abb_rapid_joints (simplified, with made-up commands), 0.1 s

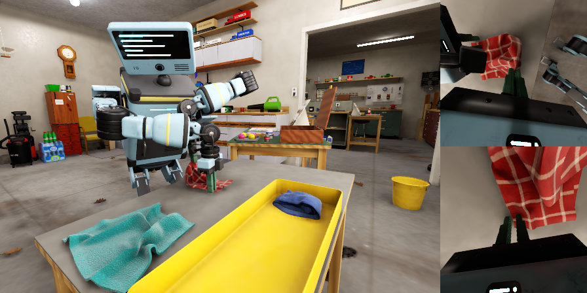R joints 114 7 -93 77 84 -82 -143, 536 21 14, -3 4 -100, -54 84 5, 12. L joints 142 12 -109 117 92 -73 23, 407 15 97, 13 5 -99, -97 -18 -14, 2. Torso joints 295. Base. Camera 1165 -348 302, -83 54 -18, 55 84 -2
T_ROB_R: MoveAbsJ [114.4,7.4,-93.2,77.0,83.7,-81.9,-142.5], v10, fine, tool0;
T_ROB_R: g_MoveTo 12.0;
T_ROB_L: MoveAbsJ [141.7,12.1,-109.4,116.7,92.0,-73.0,22.9], v10, fine, tool0;
T_ROB_L: g_MoveTo 1.9;
Set_torso [294.6];
Set_base [0.0,0.0,0.0];

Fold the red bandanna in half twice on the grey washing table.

T_ROB_R: MoveAbsJ [114.6,7.2,-93.1,76.7,83.9,-82.5,-142.7], v20, fine, tool0;
T_ROB_R: g_MoveTo 16.0;
Set_base [0.0,0.1,0.0];
